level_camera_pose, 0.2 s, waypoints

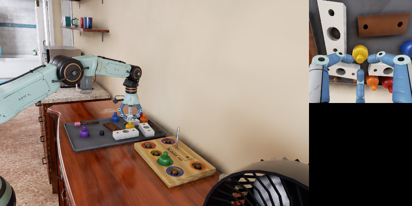R -100 460 1147, 0 100 0, -8 0 100, 35, tips 0 -26 132, 22 13 132, -22 13 133. Base. Camera 1480, 2 30 95, 100 -6 0
R475615537500600500492500600035t500500500i500500500m500500500 B500500500

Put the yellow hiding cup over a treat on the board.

R475619536t500499500
